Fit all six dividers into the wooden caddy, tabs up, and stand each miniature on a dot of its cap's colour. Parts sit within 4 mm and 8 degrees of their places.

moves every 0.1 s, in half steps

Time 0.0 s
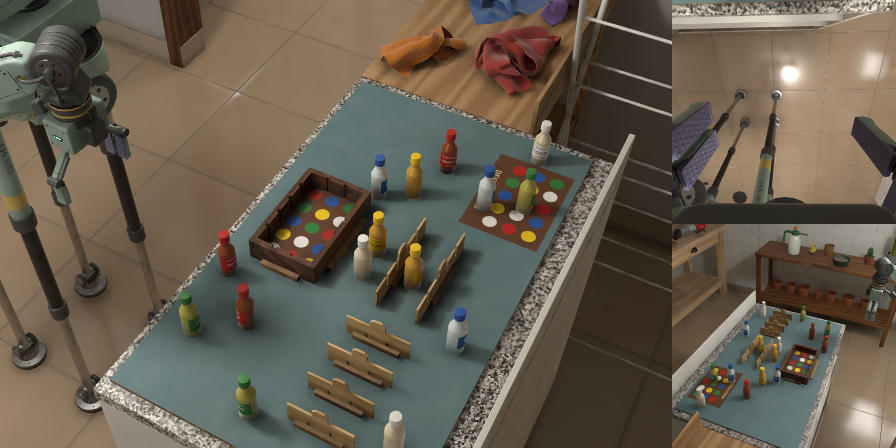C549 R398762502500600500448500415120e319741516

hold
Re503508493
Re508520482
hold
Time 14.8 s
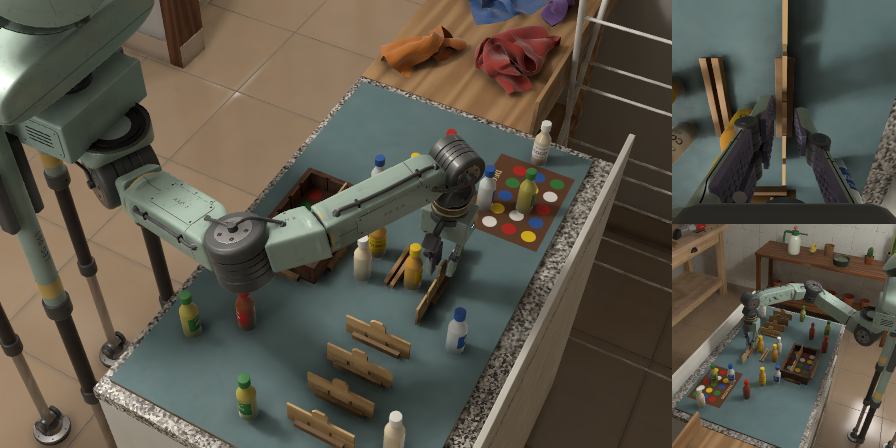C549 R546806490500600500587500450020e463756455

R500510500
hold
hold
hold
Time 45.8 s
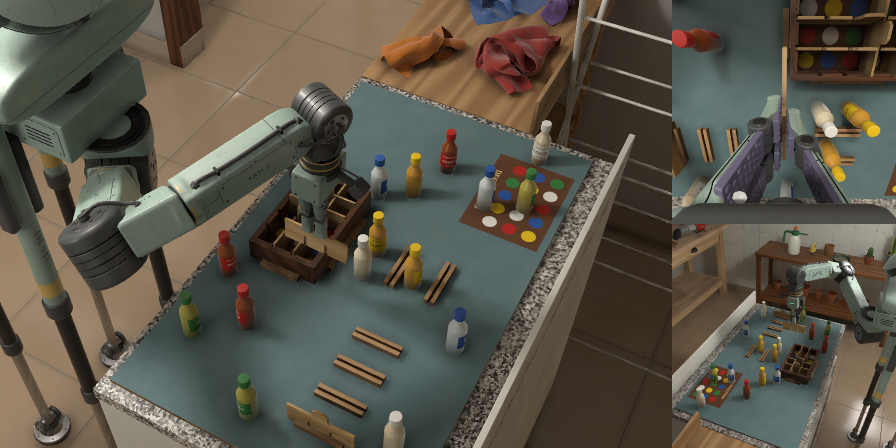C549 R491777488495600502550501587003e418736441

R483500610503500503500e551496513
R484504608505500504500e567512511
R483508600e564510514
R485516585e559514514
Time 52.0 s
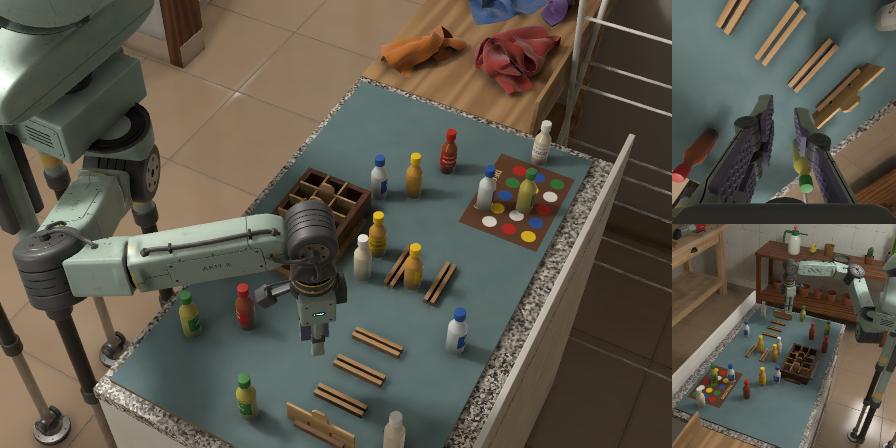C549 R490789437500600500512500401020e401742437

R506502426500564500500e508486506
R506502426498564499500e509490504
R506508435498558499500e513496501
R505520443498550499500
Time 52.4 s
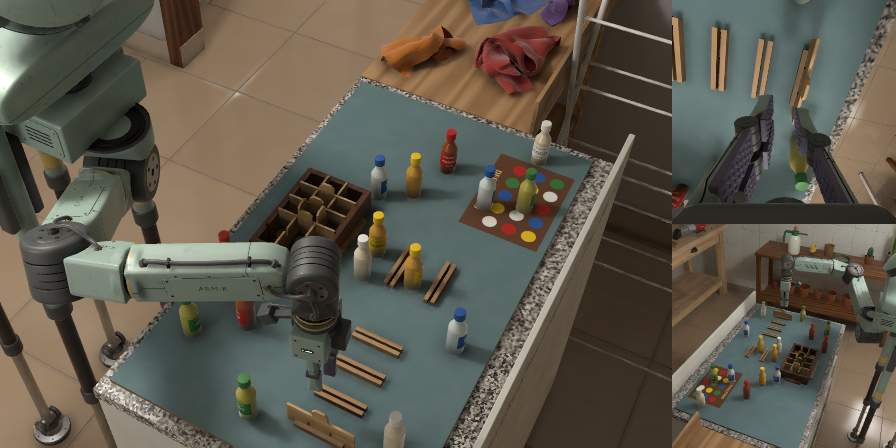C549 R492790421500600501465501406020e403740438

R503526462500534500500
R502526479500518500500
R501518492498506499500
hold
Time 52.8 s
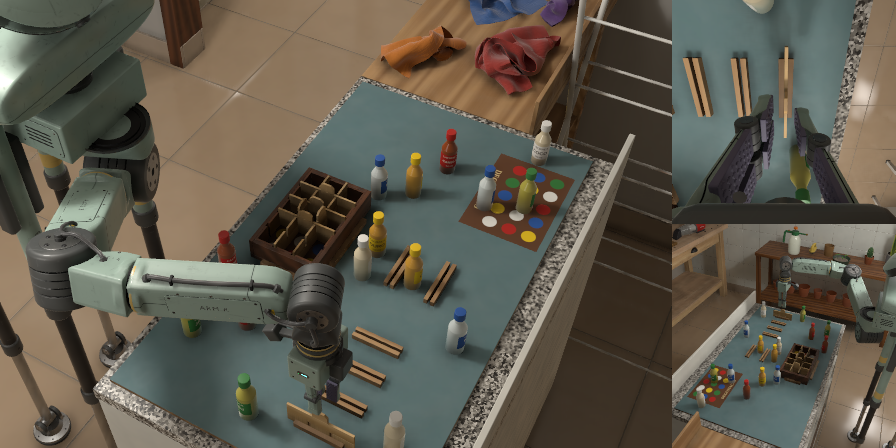C549 R492795416500600500450501413020e404743437

hold
hold
R500516500
R500532500
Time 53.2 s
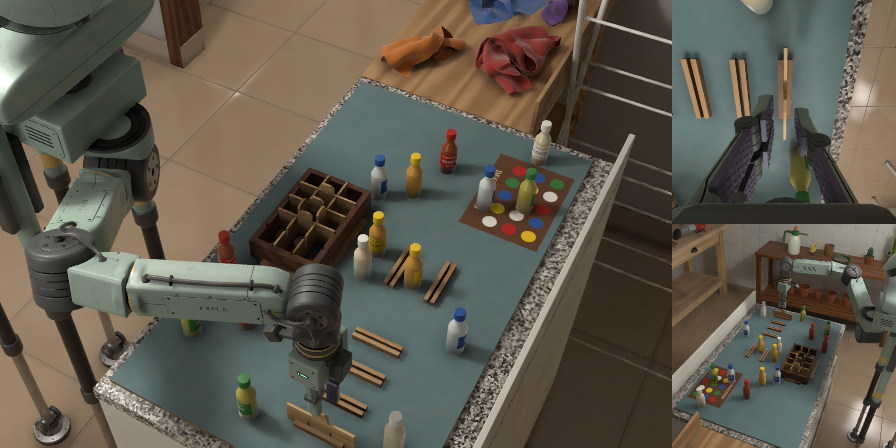C549 R492795416501600500450500413020e404743437

R500542500
R500542500e498512495
R500534500
R498520499500500500480
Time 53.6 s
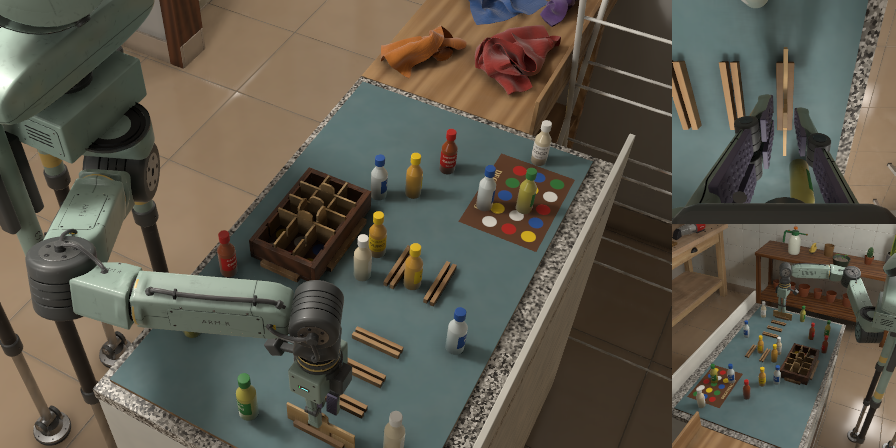C549 R492804416500600500450500413020e403746435

R500510500
R500504500
hold
hold
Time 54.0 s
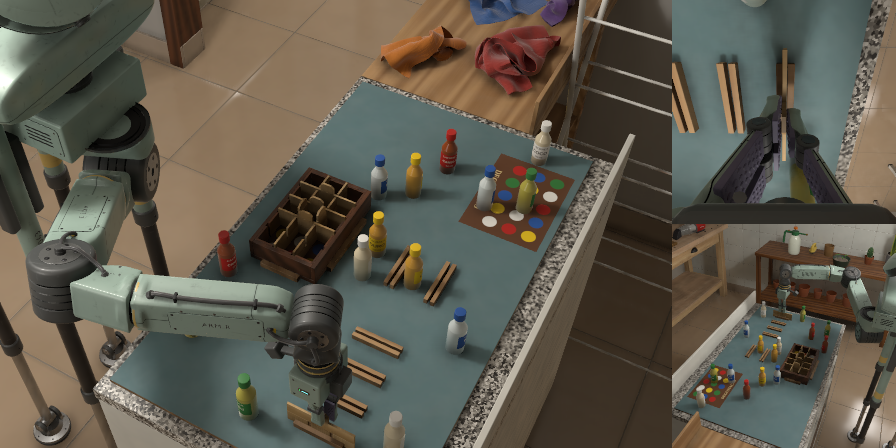C549 R492806416501600500451500413005e403747435

hold
hold
hold
R500482500
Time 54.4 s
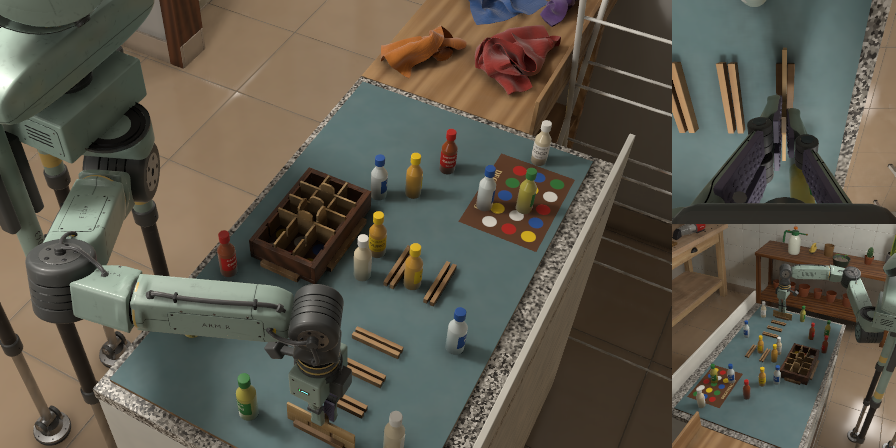C549 R492806416501600500450500413003e403747435

R499460502
R499434508e504482506
R497416518e504484506
R494414539
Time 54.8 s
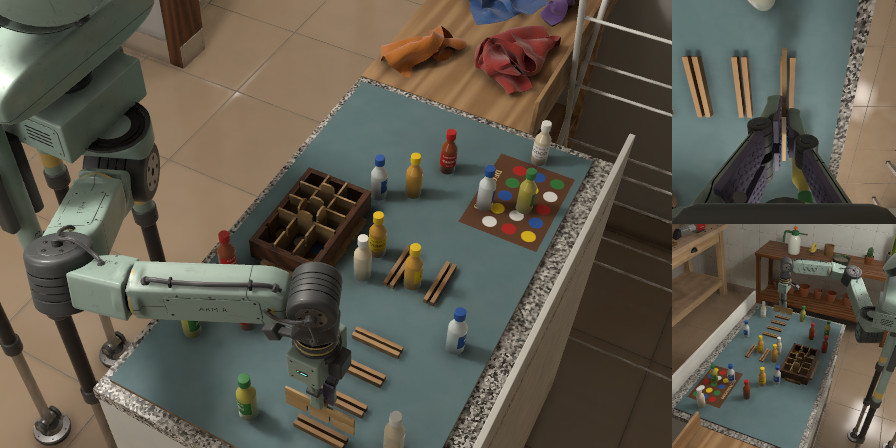C549 R492796417501600500451500413003e403744436

R492418560
R488434578498500499500
R487450590e483480510
R486472598501500498500e485500500
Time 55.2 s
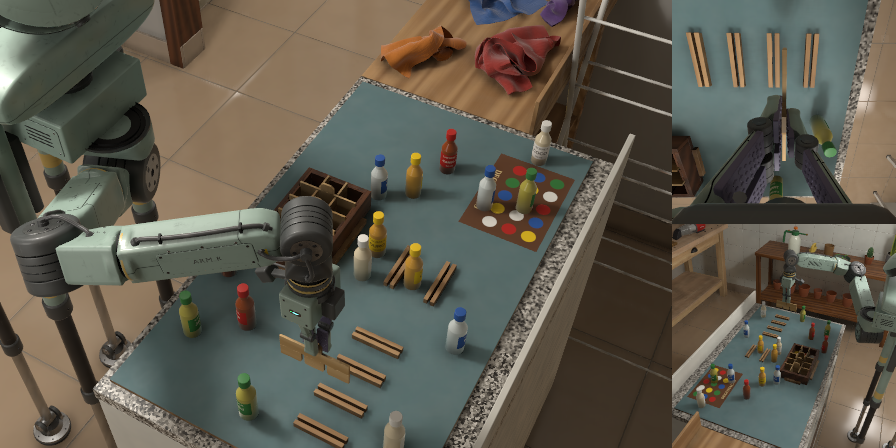C549 R489779433502600498450499413003e400738439

R484488602501500498500
R484498604501500498500
R485500607501500498500
R487502607501500498500e508508497
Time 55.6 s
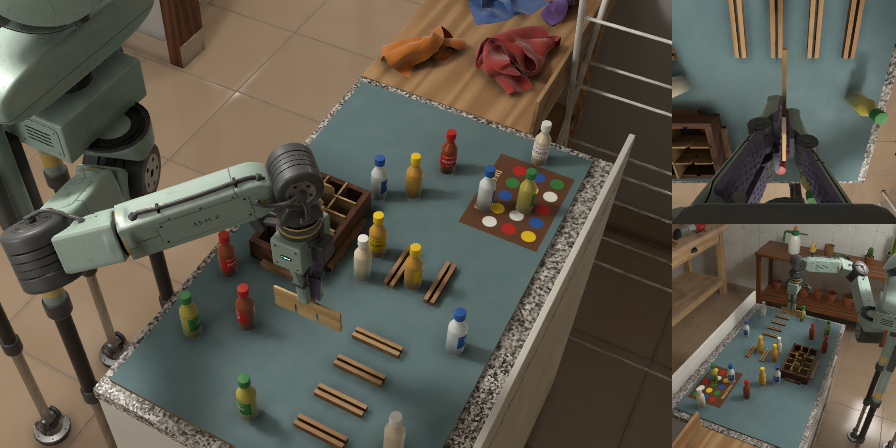C549 R486777455504600497450499413003e398736440

R485502605501500498500e515510496
R485502607501500498500e516494503
R485500605501500498500e528496501
R485500607501498498500e541504496
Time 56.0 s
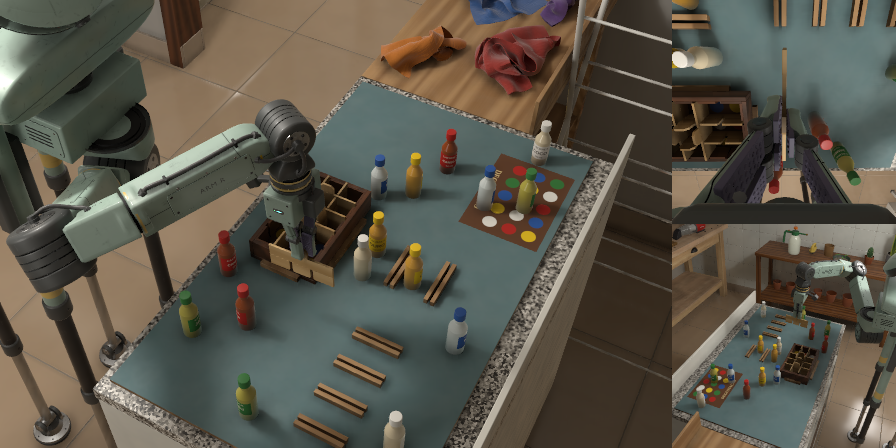C549 R483777478505600496450499413003e402736440

R485502607501498498500e548498501
R485504605501500498500e558502501
R486510603501500498500e562496507
R488528588501500498500e563508505
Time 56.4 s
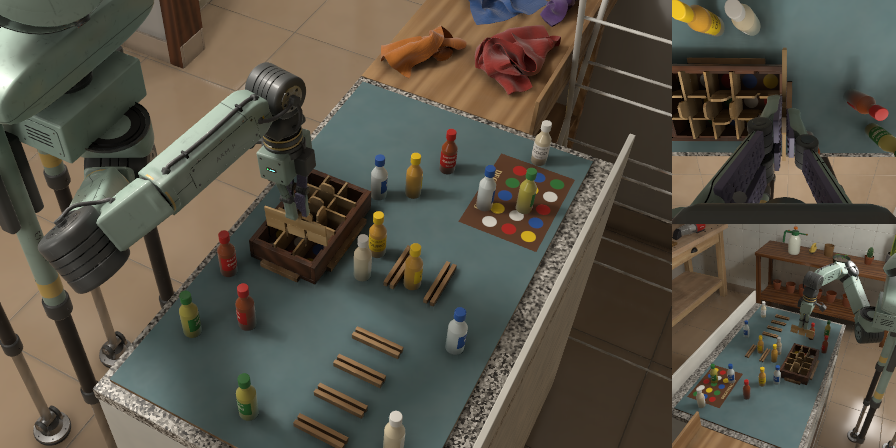C549 R481778500507600495451499413003e413736440

R490546574e563520501
R494546543e543524497
R498538521e520514498
R499524508
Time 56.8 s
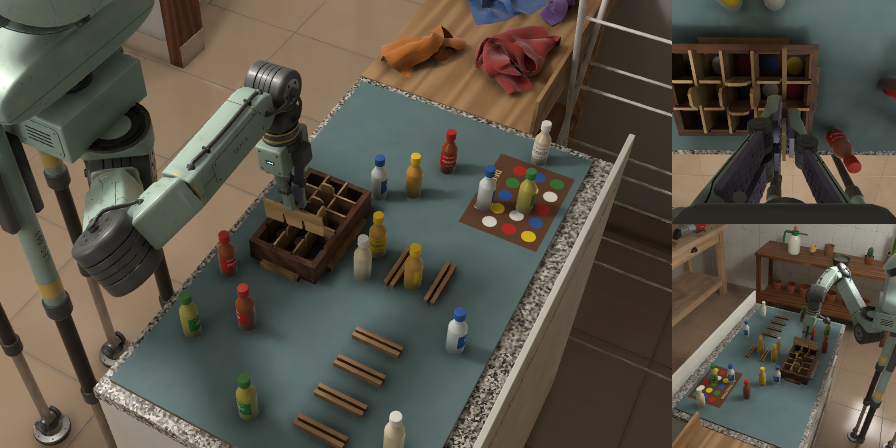C549 R479787510508600495451500413003e423739440

R500516504
hold
R501502498
hold
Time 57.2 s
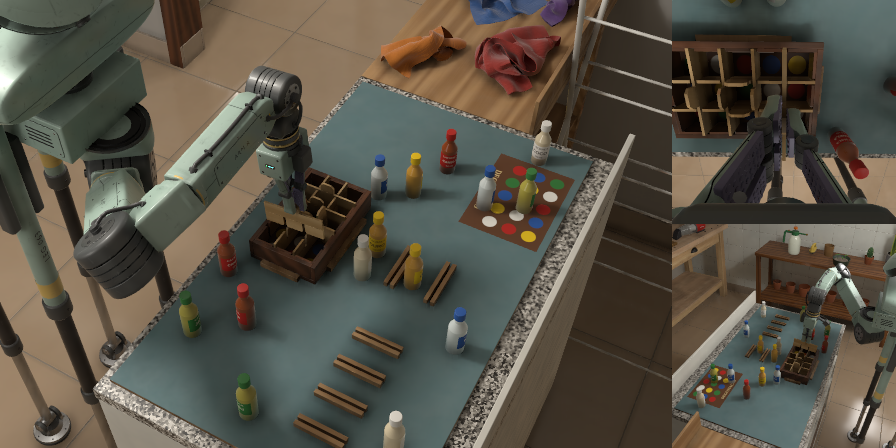C549 R479789511508600496451500413003e423740440

hold
R500512500
R502526501501500498500
R499528502
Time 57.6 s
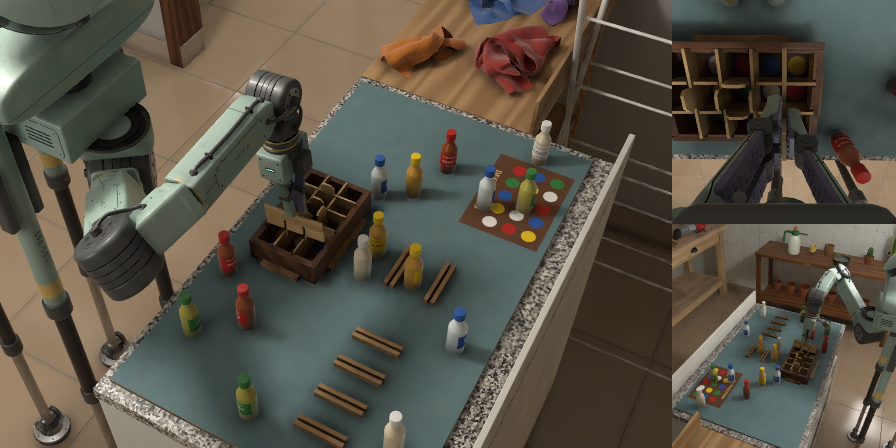C549 R479790511508600496451500413003e423741440

R497522501
R497520501
R497520501501500503500
R503524499502500505500
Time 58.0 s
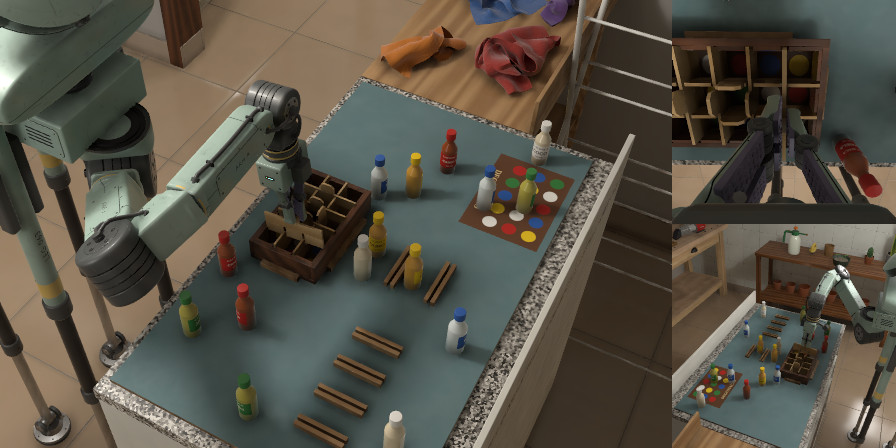C549 R479795511508600496451501413003e423743439

R506526496505500509500
R508528497505500509500
R505526498503500508500
R503520499
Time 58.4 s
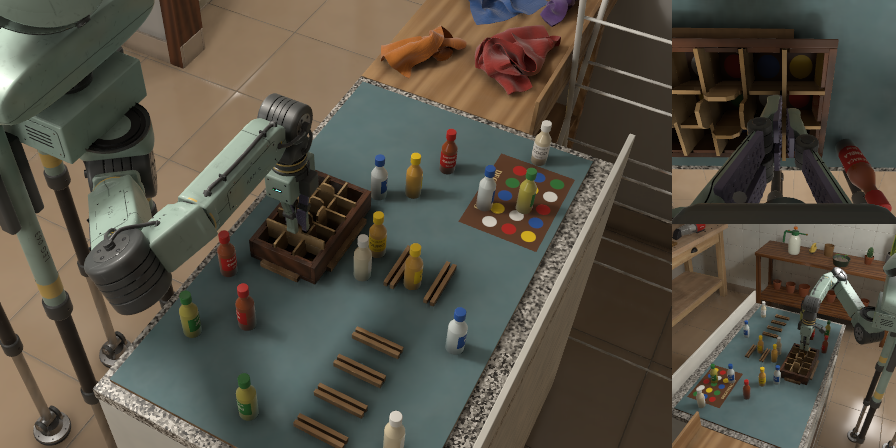C549 R480802510502600499451500413003e426746438

R500512500
R500506500
R500502500
hold
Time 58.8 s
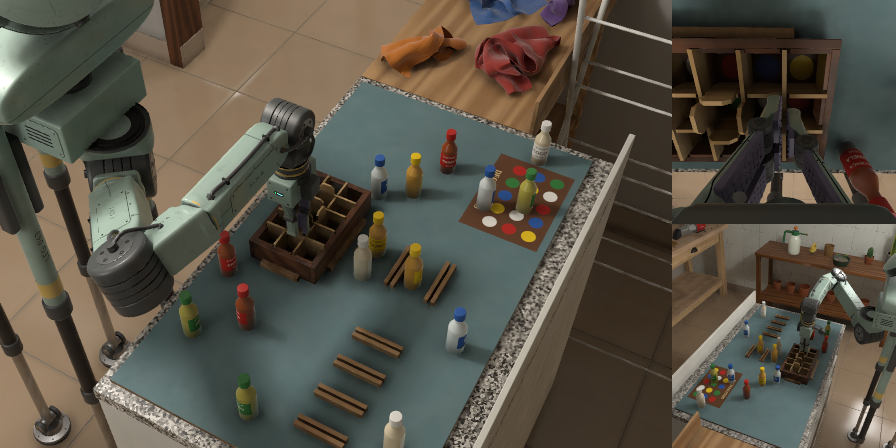C549 R480803510501600500451500413003e426747438

hold
R500502500500500500514
hold
hold
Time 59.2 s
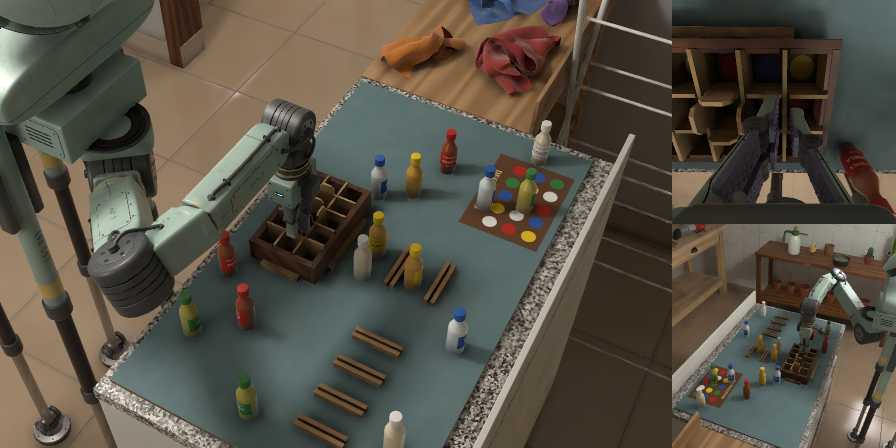C549 R480804510501600500451500413014e426747438

hold
hold
hold
R500488500
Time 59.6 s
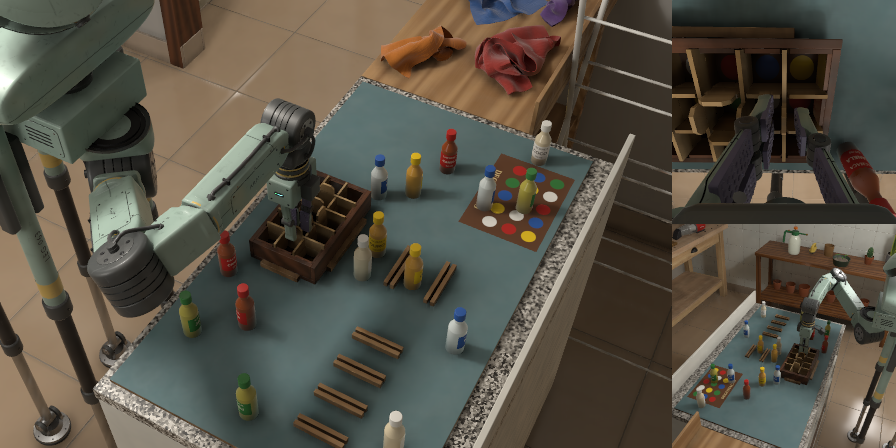C549 R480803510501600500451500413020e426747438

R500470500
R503452499500496500500e495480507
R509440499500488500500e501478509
R519442502500478500516e514486508
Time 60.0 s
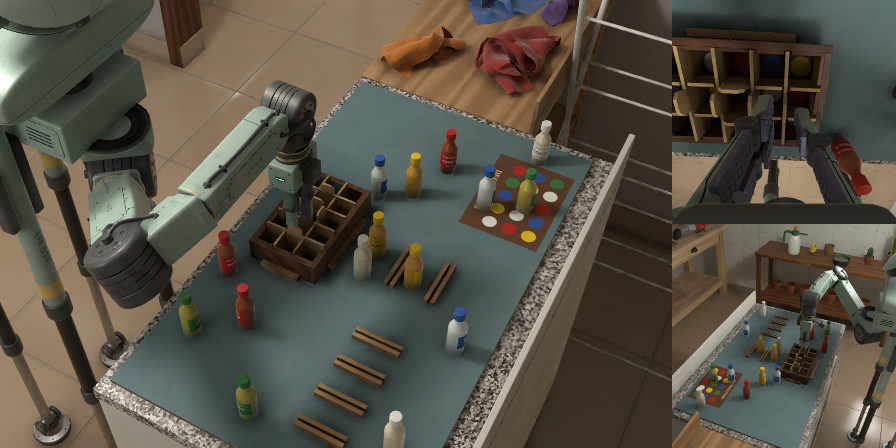C549 R482793510501600500456500410020e426744439

R526456500500468500500
R530472500500464500500
R532482501500464500500
R532488503500462500500
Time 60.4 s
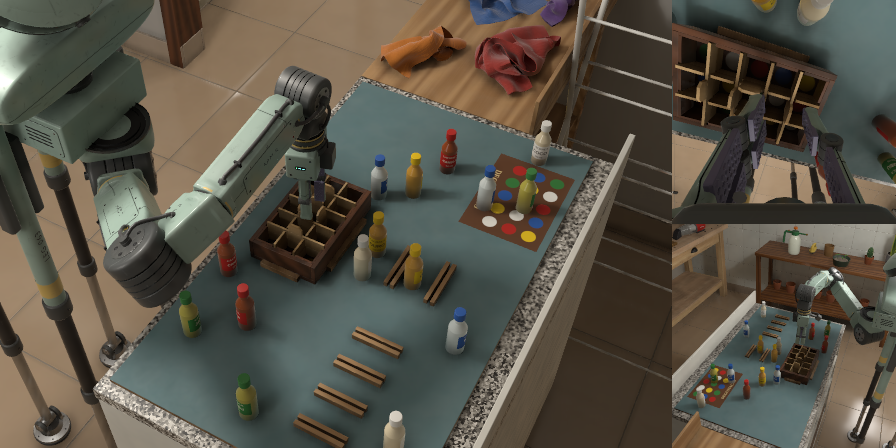C549 R487787510501600500477501403036e432745440

R530494500499462502500
R532498501500462500500
R532500501500464500500
R530500500498464499500e527512507
